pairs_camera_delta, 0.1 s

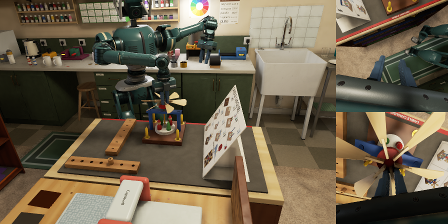R -15 -51 1205, 5 89 45, 94 -19 28, 13. L 214 -305 1425, -18 95 25, -71 -30 64, 32. Base. Camera 734, -5 -88 -47

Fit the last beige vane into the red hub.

R: position x=-3 y=-13 z=-5 | base forward=+0 left=+0 turn_left=+0.0
